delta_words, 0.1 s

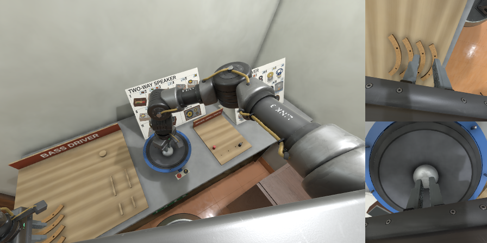R -74 645 343, 0 100 0, -50 0 -87, 13. L -476 631 18, -1 100 0, 47 0 -88, 27. Base. Camera 763, 0 79 61, 100 0 0

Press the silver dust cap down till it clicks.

R right 0 close 1 B500500500
